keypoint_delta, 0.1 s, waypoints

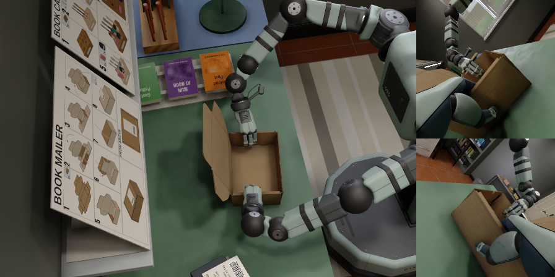R 34 1626 1071, 4 99 -17, 25 -17 -95, 2, tips 15 35 101, 16 51 105, 4 49 104, -10 47 101. L 39 1618 841, 0 95 31, 0 31 -95, 12, tips 14 -31 102, 18 -55 105, 3 -56 104, -10 -60 102. Base. Camera 1653, -6 83 55, 100 7 0

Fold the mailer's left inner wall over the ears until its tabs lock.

R500504499502499498500500507t496522487i501476489m500495498r500500500 L499500501501496510501503488t501484494i499513496m500505498r500503499 B500500501
